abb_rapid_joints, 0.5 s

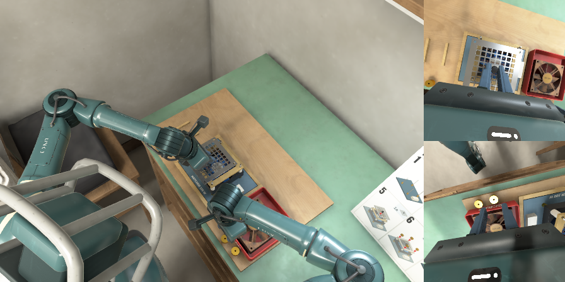R joints 96 40 -98 130 -88 84 -66, 323 -117 891, -1 0 -100, 43 90 0, 33. L joints 94 31 -93 114 -113 72 63, 478 31 937, 46 -22 -86, -42 -91 1, 14. Torso joints 332. Base. Camera 39 -272 1854, 45 30 -84, 51 -86 -3
T_ROB_R: MoveAbsJ [96.4,40.4,-98.3,129.5,-88.4,83.6,-66.1], vmax, fine, tool0;
T_ROB_R: g_MoveTo 32.8;
T_ROB_L: MoveAbsJ [94.4,30.9,-92.9,113.8,-113.3,72.2,62.8], vmax, fine, tool0;
T_ROB_L: g_MoveTo 14.5;
Set_torso [331.6];
Set_base [0.0,0.0,0.0];

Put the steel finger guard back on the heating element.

T_ROB_R: MoveAbsJ [94.4,40.3,-100.0,129.7,-91.8,82.3,-66.4], vmax, fine, tool0;
T_ROB_L: g_MoveTo 0.0;
Set_base [-0.1,0.0,0.0];
